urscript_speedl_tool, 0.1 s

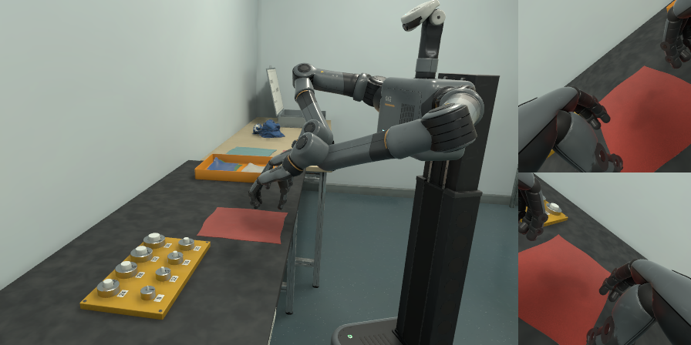R 72 412 1259, -8 99 -7, -99 -7 12, 51, tips 16 13 124, 27 81 125, 6 81 125, -16 80 121. L 39 410 1084, -5 100 8, 96 7 -26, 50, tips 17 -14 124, 27 -80 125, 6 -80 125, -16 -80 121. Base. Camera 523, 0 28 96, 100 -2 0

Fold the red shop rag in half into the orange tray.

speedl(in_tool([0.001, 0.004, 0.002, 0.00, 0.00, 0.00]), a=5) # right
rq_move(121) # right
set_thumb([0.000, 0.000, 0.000]) # right
set_index([0.000, 0.000, 0.000]) # right
set_middle([0.000, 0.000, 0.000]) # right
set_ring([0.000, 0.000, 0.000]) # right
speedl(in_tool([-0.002, -0.003, 0.002, 0.00, 0.00, 0.00]), a=5) # left
rq_move(123) # left
set_thumb([0.000, 0.000, 0.000]) # left
set_index([0.000, 0.000, 0.000]) # left
set_middle([0.000, 0.000, 0.000]) # left
set_ring([0.000, 0.000, 0.000]) # left
set_base([0.011, 0.000, 0.00])
